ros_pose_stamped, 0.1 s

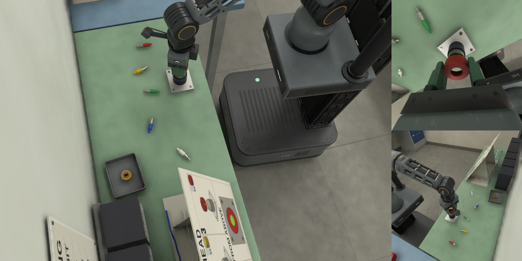R 528 134 95, -1 0 -100, -35 -94 0, 45. Camera 628 717 1009, -11 -37 -92, -99 16 5
pose: {position: {x: 0.5276, y: 0.1344, z: 0.0947}, orientation: {x: -0.984, y: 0.179, z: 0.004, w: 0.000}}
gripper: {position: 0.0453}

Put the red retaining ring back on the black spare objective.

pose: {position: {x: 0.5276, y: 0.1345, z: 0.0886}, orientation: {x: -0.984, y: 0.180, z: 0.004, w: 0.000}}
gripper: {position: 0.0347}
